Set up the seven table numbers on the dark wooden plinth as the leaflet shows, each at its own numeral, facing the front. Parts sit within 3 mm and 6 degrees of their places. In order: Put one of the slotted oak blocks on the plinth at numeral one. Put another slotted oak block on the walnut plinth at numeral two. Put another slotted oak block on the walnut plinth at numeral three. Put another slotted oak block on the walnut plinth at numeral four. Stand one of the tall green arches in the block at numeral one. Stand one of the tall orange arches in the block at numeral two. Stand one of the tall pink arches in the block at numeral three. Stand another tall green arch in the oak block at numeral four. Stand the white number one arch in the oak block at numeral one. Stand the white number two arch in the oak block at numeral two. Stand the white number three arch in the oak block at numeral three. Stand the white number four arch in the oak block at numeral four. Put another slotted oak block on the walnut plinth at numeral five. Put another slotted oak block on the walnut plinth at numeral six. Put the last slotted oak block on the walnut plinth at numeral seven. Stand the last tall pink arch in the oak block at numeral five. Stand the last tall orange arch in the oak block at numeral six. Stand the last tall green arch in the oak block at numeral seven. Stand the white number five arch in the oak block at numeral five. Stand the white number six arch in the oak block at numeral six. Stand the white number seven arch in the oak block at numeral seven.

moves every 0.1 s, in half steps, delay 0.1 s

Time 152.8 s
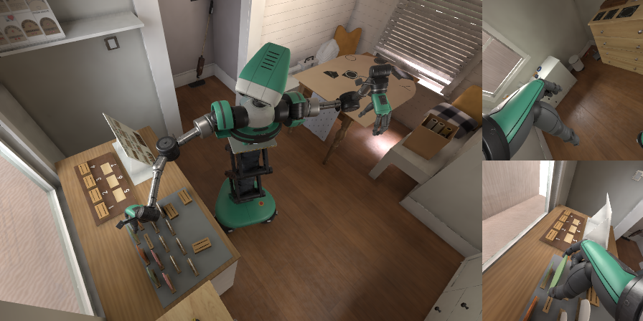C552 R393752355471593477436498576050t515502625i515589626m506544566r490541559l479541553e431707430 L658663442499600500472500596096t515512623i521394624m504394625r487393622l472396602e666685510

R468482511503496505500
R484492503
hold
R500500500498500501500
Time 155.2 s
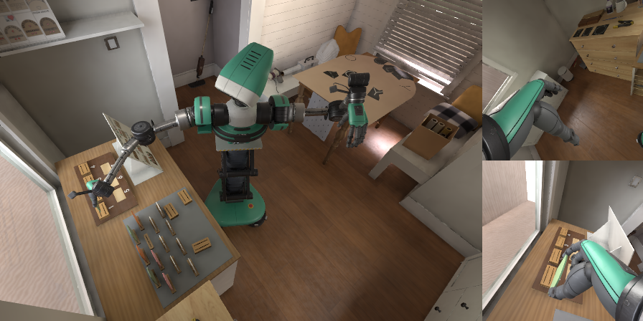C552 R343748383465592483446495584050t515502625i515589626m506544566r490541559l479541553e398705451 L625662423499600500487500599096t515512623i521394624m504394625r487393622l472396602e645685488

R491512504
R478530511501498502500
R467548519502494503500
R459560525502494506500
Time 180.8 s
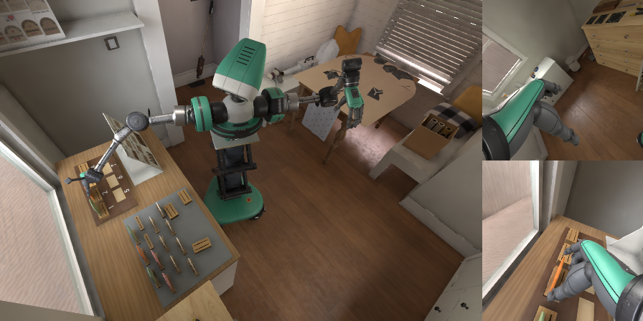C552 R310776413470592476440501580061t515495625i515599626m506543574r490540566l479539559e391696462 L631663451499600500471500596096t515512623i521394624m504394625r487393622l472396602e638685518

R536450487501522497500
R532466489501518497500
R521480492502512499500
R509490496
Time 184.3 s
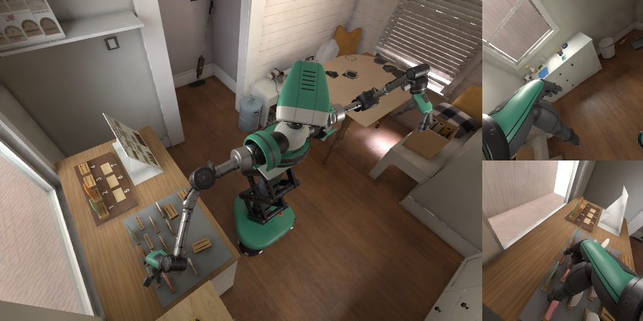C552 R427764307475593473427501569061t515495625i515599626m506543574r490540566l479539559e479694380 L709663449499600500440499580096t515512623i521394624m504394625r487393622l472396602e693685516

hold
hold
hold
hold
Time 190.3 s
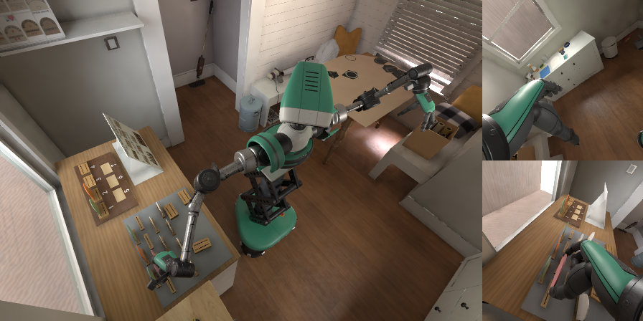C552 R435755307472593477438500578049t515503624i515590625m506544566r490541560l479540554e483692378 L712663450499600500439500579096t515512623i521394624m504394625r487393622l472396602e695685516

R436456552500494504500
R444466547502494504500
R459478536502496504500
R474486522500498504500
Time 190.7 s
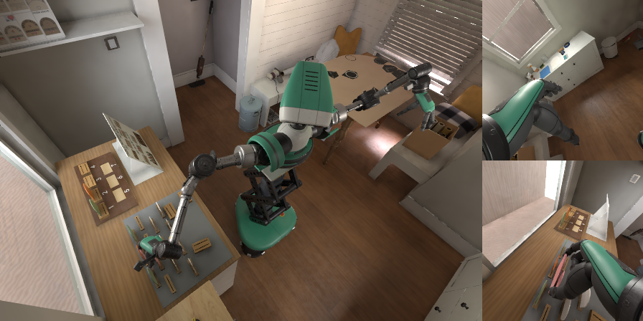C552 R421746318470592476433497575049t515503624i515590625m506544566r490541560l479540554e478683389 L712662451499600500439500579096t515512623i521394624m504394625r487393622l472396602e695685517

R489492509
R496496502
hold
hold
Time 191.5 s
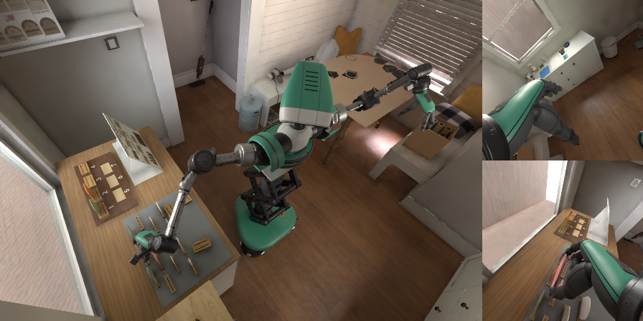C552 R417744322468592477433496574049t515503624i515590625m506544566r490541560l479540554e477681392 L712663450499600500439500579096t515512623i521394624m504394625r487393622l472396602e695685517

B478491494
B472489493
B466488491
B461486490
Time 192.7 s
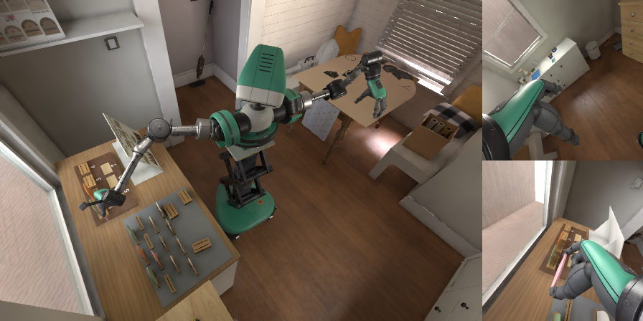C552 R359744369466592479440496580049t515503624i515590625m506544566r490541560l479540554e425681433 L665663469499600500447500585096t515512623i521394624m504394625r487393622l472396602e654685536

B447481486
B449482487
B453482488
B457484489
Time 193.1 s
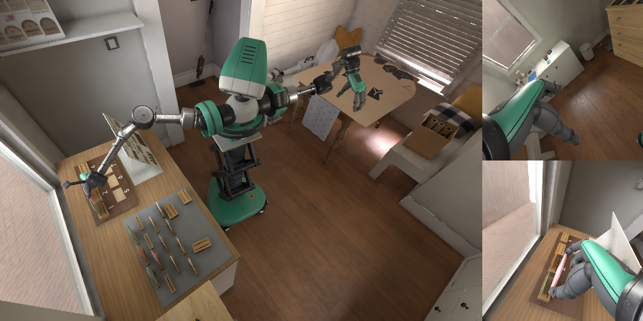C552 R332744394465592481444496583049t515503624i515590625m506544566r490541560l479540554e404681453 L641662480499600500451500587096t515512623i521394624m504394625r487393622l472396602e637685547

B462486490
B467488491
B472489493
B478492494
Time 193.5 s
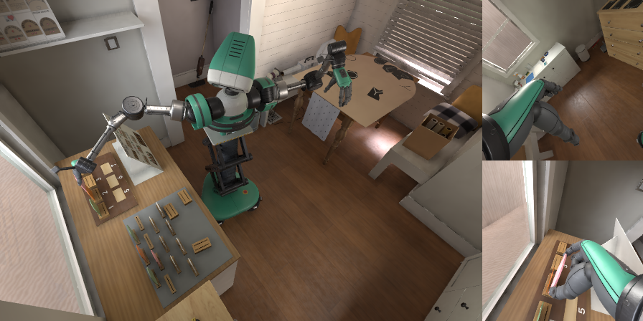C552 R316744410465592482446496584049t515503624i515590625m506544566r490541560l479540554e388681468 L628662488499600500453500588096t515512623i521394624m504394625r487393622l472396602e624685555

B485494496
B491497498
hold
hold
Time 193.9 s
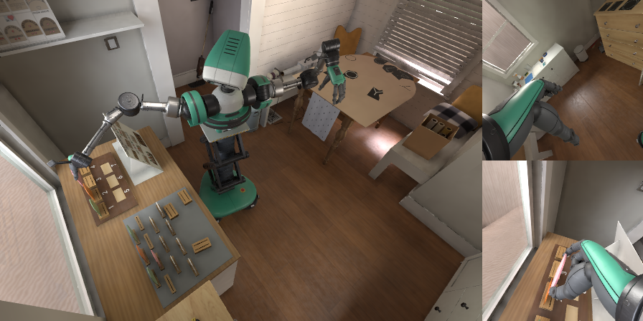C552 R310744417465592482447496585049t515503624i515590625m506544566r490541560l479540554e382681474 L622662491500600500454500589096t515512623i521394624m504394625r487393622l472396602e619685558

hold
hold
hold
R486502516501498502500
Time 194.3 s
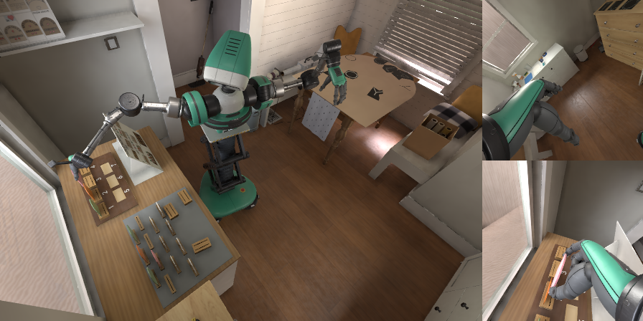C552 R310744416464592482447496585049t515503624i515590625m506544566r490541560l479540554e382681474 L623663490499600500454500589096t515512623i521394624m504394625r487393622l472396602e619685558

R476504534501496502500
R463508554501494504500
R450512568502492506500
R444524576502490506500
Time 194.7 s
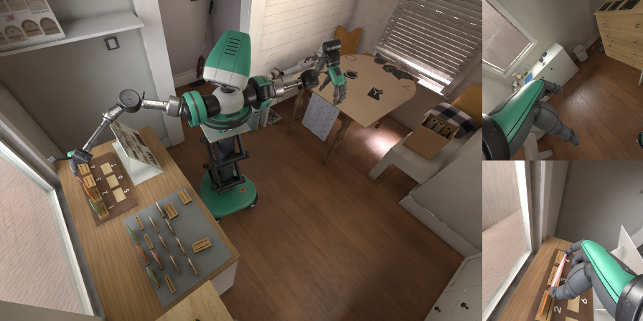C552 R304746425463591482445494583049t515503624i515590625m506544566r490541560l479540554e381680479 L623663490499600500454500589096t515512623i521394624m504394625r487393622l472396602e619685558

R447542571502492506500
R463570547501496504500
R483592521501498502500
R497594505
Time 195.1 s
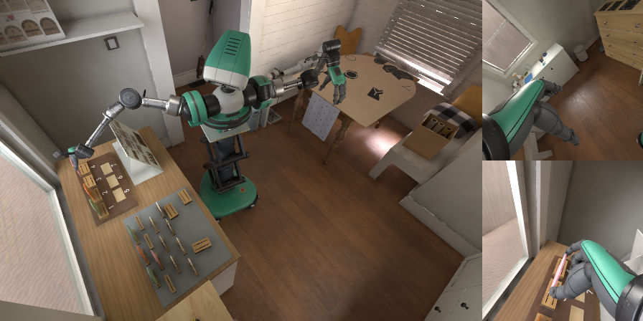C552 R294758437461590481441491580049t515503624i515590625m506544566r490541560l479540554e380680484 L623662491499600500454500589096t515512623i521394624m504394625r487393622l472396602e619685558

R500582500
R502558499
R502534501
R502516501
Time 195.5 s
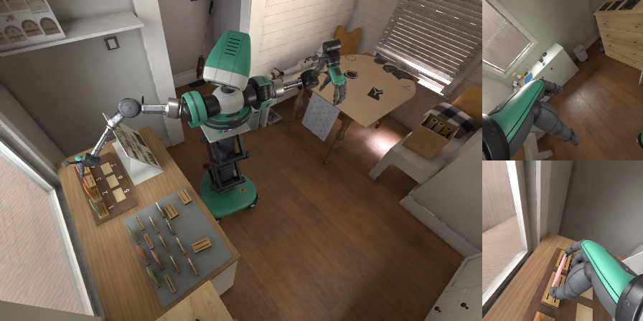C552 R294774438461590481440491580049t515503624i515590625m506544566r490541560l479540554e380688477 L623663490499600500454500589096t515512623i521394624m504394625r487393622l472396602e619685558

hold
R500502500
hold
hold
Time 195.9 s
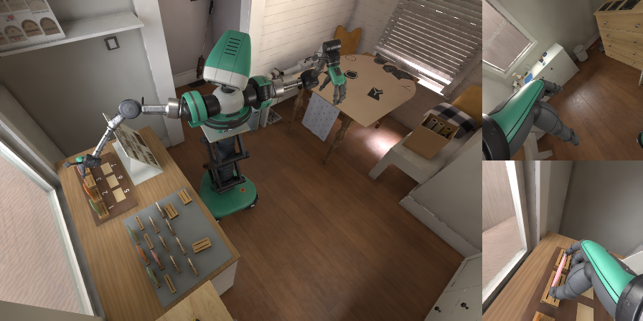C552 R294775438460590481441491580049t515503624i515590625m506544566r490541560l479540554e380689476 L623663490499600500454500589096t515512623i521394624m504394625r487393622l472396602e619685558

hold
hold
R500500500501500502500
R501502502497498505500
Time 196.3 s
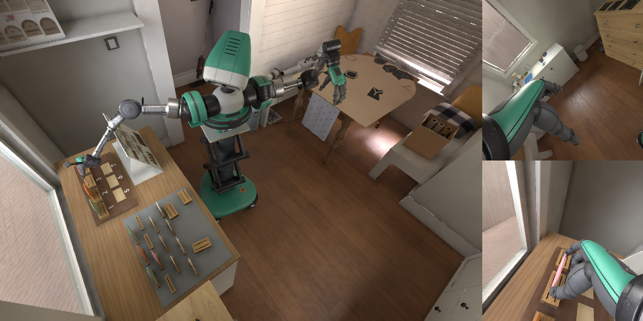C552 R294775438461590481441491580049t515503624i515590625m506544566r490541560l479540554e380689476 L623663490499600500454500589096t515512623i521394624m504394625r487393622l472396602e619685558

R501504504
R501506504
R500508500
R499508498
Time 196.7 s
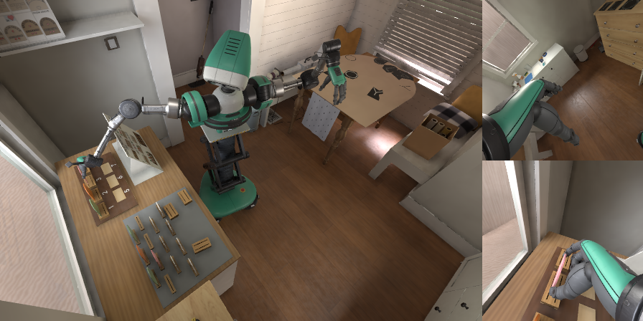C552 R294776438459589479440491579049t515503624i515590625m506544566r490541560l479540554e380689476 L623663490499600500454500589096t515512623i521394624m504394625r487393622l472396602e619685558

R500508500
R501508502
R502506499
R503504497
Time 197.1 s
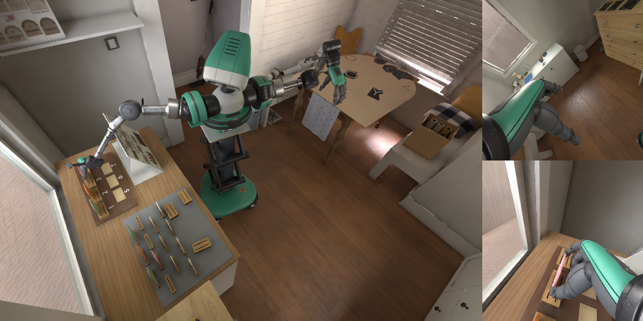C552 R294778438459589479440491579049t515503624i515590625m506544566r490541560l479540554e380690475 L623663490499600500454500589096t515512623i521394624m504394625r487393622l472396602e619685558

R503504495
R504502493
R506502490
R504500493
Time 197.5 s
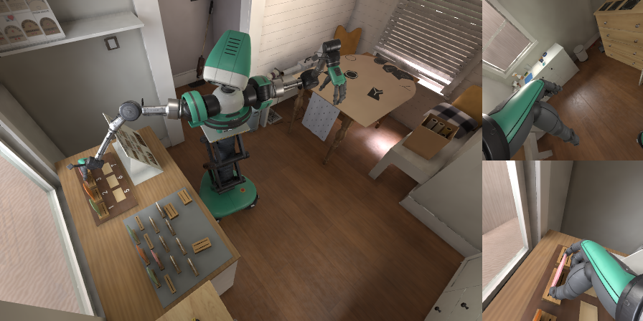C552 R295779437459589479440491579049t515503624i515591625m506544566r490541560l479540554e380691474 L623663490499600500454500589096t515512623i521394624m504394625r487393622l472396602e619685558

R502500493
R501498496499500496500
R495500497498500492500
R490500503497500488500
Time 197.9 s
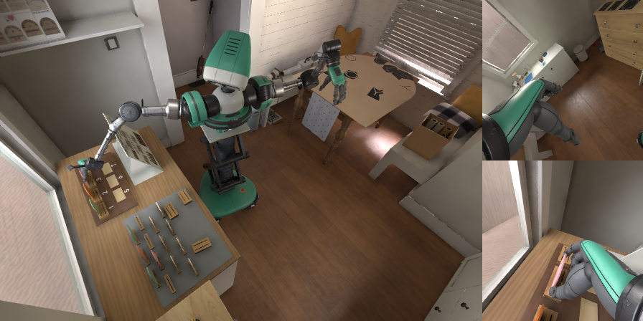C552 R295779436460589479440492579049t515503624i515591625m506544566r490541560l479540554e380691474 L623663490499600500454500589096t515512623i521394624m504394625r487393622l472396602e619685558

R488502503496500487500
R488502503496500486500
R490502503499500490500
R494502502498500494500
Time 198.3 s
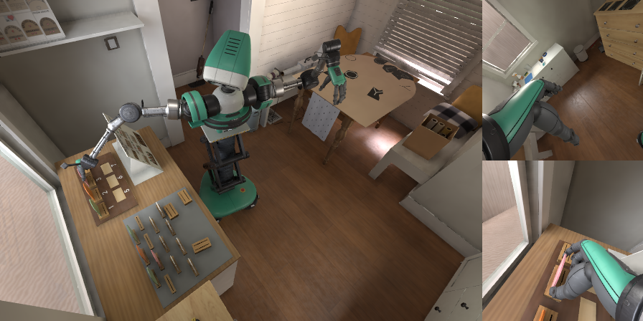C552 R293780436469592477440500580049t515503624i515591625m506544566r490541560l479540554e380693474 L623663490499600500454500589096t515512623i521394624m504394625r487393622l472396602e619685558

hold
R500498500500500500500
hold
hold
R500500500
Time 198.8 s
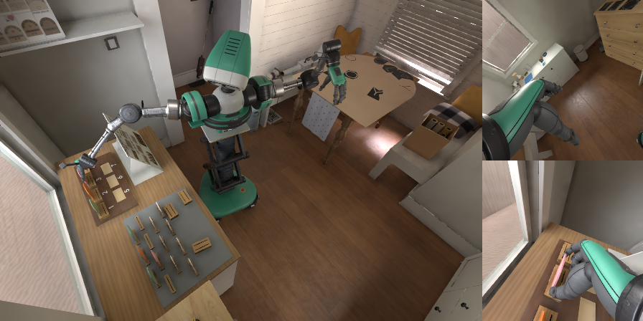C552 R293780436471593476440501580049t515503624i515591625m506544566r490541560l479540554e380694474 L623663490499600500454500589096t515512623i521394624m504394625r487393622l472396602e619685558

R500504500
R500508500
R501508502
R501506502
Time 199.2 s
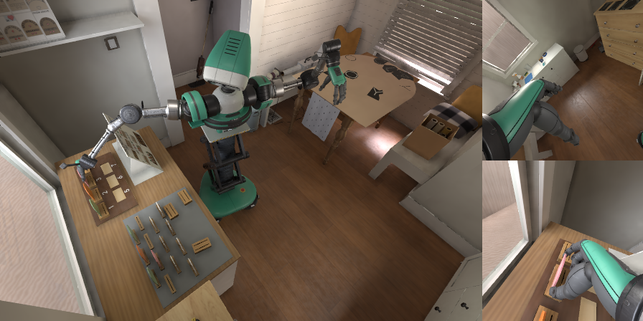C552 R293782436471593476439501580049t515503624i515591625m506544566r490541560l479540554e380694473 L623663490499600500454500589096t515512623i521394624m504394625r487393622l472396602e619685558

R500504500
R500502500
hold
Rt500504500i501495500r500501499l500500499
R500500500t500501500i500498500l500500499
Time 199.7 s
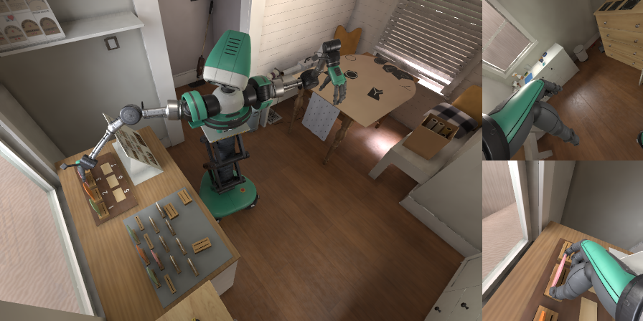C552 R293782436471593476440501580049t515503624i515590625m506544566r490541559l479540554e380695473 L623663490499600500454500589096t515512623i521394624m504394625r487393622l472396602e619685558

Rt500499500i500501500r500499500l500500501
Rt500499500i500502500r500499501l500500501
Rt500498500i500502500
Rt500498500i500503500
Rt500494500i500505500m500500501r500500501
Rt500493500i500506500m500499504r500500502l501499502
Rm500499505l501498503
Rm500500505r500500502l501499504
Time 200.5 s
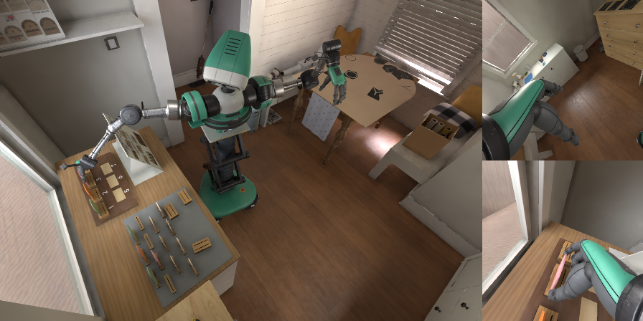C552 R293783436471593476440501580057t514498624i515596625m506544567r490540561l478540555e380695473 L623663490499600500454500589096t515512623i521394624m504394625r487393622l472396602e619685558

Rm500500504r500500502l500500502
Rr500500502l500500502
Rr500500502
Rm500500501r500500502
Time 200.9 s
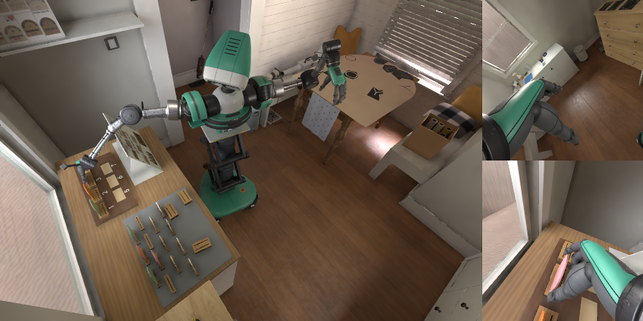C552 R293783436471593476440501580063t514494624i515599625m506543574r490540565l478539559e380695473 L623663490499600500454500589096t515512623i521394624m504394625r487393622l472396602e619685558

Rr500500502
R500496500
R500482500502500499500
R500468500501500498500
R503464503501498498500
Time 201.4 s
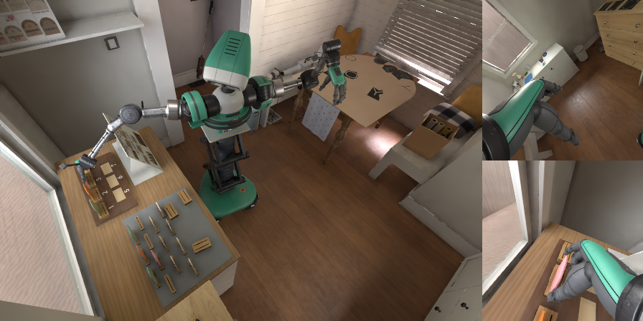C552 R293780436471593477440501580063t514494624i515599625m506543574r490540566l478539559e380694473 L623663490499600500454500589096t515512623i521394624m504394625r487393622l472396602e619685558

R507468504501498498500t500504500i500496500
R512480507501500498500t500506500i500494500
R517492510i500494500
R515500502t500506500i500494500
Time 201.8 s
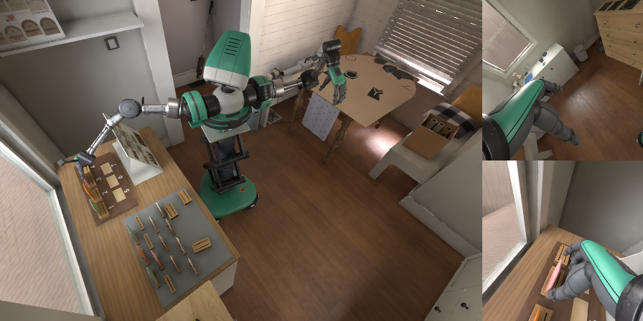C552 R295774438473594478439501579056t515498624i515594625m506543574r490540566l478539559e379690477 L623663490499600500454500589096t515512623i521394624m504394625r487393622l472396602e619685558

R511500495t500503500i500497500
R509500489t500507501i500493501m500500498r500500498l500501499
R509500489t500502500i500498500m501500500r499500500l501500500
R509500487i500499500m500500501r500500501
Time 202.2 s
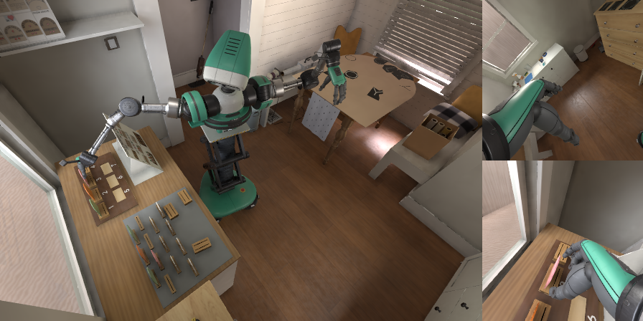C552 R297774436473594478439501579047t515504625i515588626m506544573r490540565l478539559e379688478 L623663490499600500454500589096t515512623i521394624m504394625r487393622l472396602e619685558

R509500487i500502500m500500501r500500501
R504500491
R499500496i500501500
R498500499
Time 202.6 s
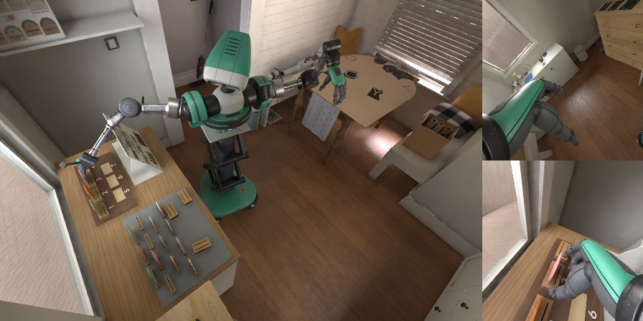C552 R299775434473594478439501579047t515504624i515589626m506543574r490540566l479539559e379689477 L623663490499600500454500589096t515512623i521394624m504394625r487393622l472396602e619685558

R498500499
R498498499
R498498499
hold
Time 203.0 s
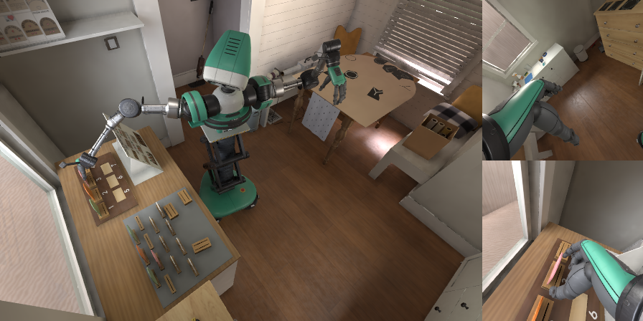C552 R298774434473594478439501579048t515504624i515589626m506544574r490540566l479539559e379689477 L623663490499600500454500589096t515512623i521394624m504394625r487393622l472396602e619685558

R498500499
hold
hold
hold
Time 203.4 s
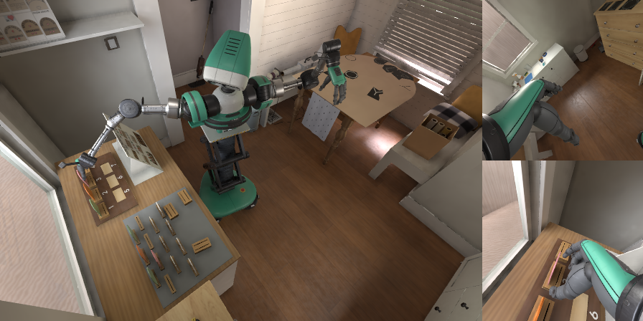C552 R297775434473594478439501579048t515504624i515589626m506544574r490540566l479539559e380689476 L623663490499600500454500589096t515512623i521394624m504394625r487393622l472396602e619685558

hold
R502500501
R505500503
hold
hold
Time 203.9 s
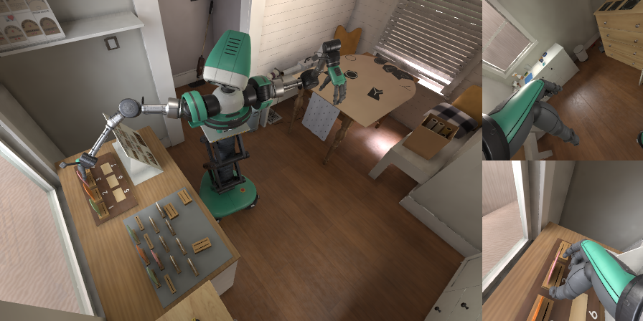C552 R298775434473594478439501579048t515504624i515589625m506544574r490540566l479539559e380689477 L623663490499600500454500589096t515512623i521394624m504394625r487393622l472396602e619685558

hold
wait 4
R500480500
R504462499
R516450489
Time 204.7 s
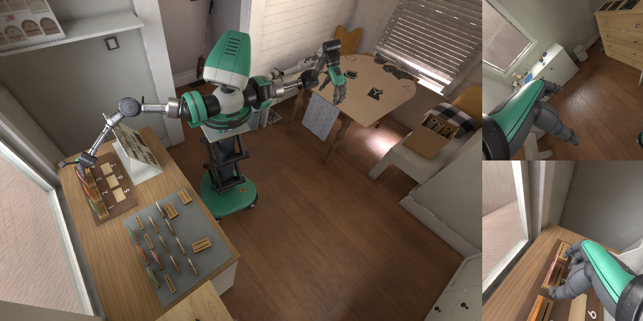C552 R298772434473594478439501580048t515504624i515589625m506544574r490540566l479539559e379688478 L623663490499600500454500589096t515512623i521394624m504394625r487393622l472396602e619685558

R530448473t500497500i500503500
R553464452t500492500i500509500
R573482434t500491500i500509500
R581496426
